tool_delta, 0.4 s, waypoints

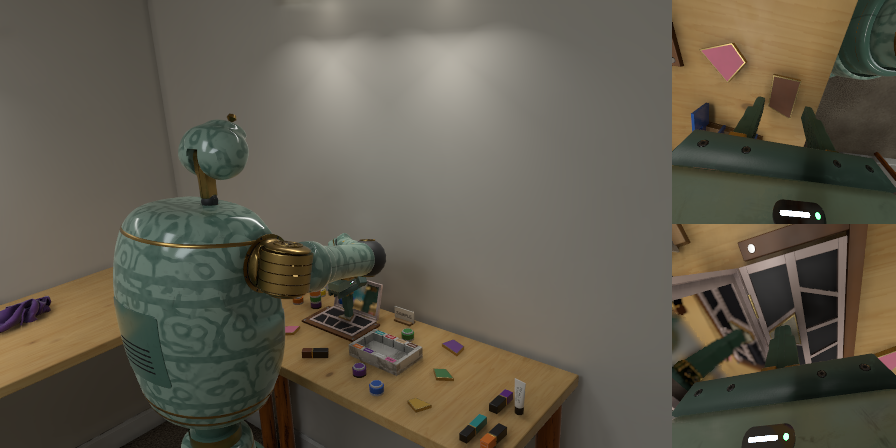R -17 812 1614, 2 100 2, -69 3 -73, 0. L -280 792 1526, 1 100 0, -72 1 -69, 53. Base. Camera 837, -2 31 95, 100 7 0

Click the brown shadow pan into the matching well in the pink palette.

R500501512500500500500 L499498509500500500500 B500500500
